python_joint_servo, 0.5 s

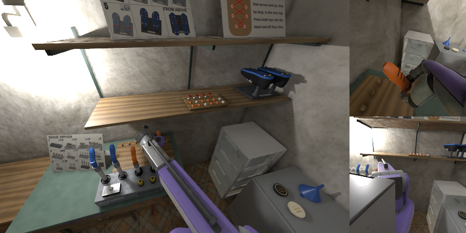R joints -39 86 151 137 86 -45, 659 306 205, 46 10 -88, 11 -99 -5, 19, tips 14 28 122, 24 62 123, 6 62 122, -8 28 64, -17 31 57. Torso joints 708. Base. Camera 43 175 922, 80 2 -60, 3 -100 0
arm.servo_j([-0.676, 1.498, 0.151, 2.399, 1.504, -0.777])
arm.gripper.move(0.019)
arm.move_thumb(0.014, 0.028, 0.122)
arm.move_index(0.024, 0.062, 0.123)
arm.move_middle(0.006, 0.062, 0.122)
arm.move_ring(-0.008, 0.028, 0.064)
arm.move_little(-0.017, 0.031, 0.057)
torso.move(0.708)
base.move(0.000, 0.000, 0.000)

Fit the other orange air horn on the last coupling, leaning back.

arm.servo_j([-0.820, 1.599, 0.084, 2.418, 1.665, -0.707])
arm.gripper.move(0.004)
arm.move_thumb(0.016, 0.040, 0.119)
arm.move_index(0.023, 0.056, 0.122)
arm.move_middle(0.006, 0.058, 0.121)
arm.move_ring(-0.008, 0.028, 0.062)
arm.move_little(-0.016, 0.031, 0.057)
